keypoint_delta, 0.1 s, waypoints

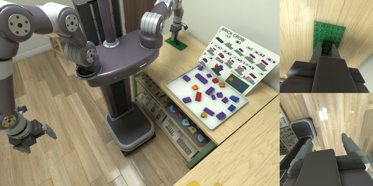R -418 629 222, 0 100 0, -83 0 -55, 94. L 291 825 1226, -1 100 -1, 77 1 64, 30. Base. Camera 866, -1 80 60, 100 2 0

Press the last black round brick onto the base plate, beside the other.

R500500500 L500508499477500481523500520 B500500499
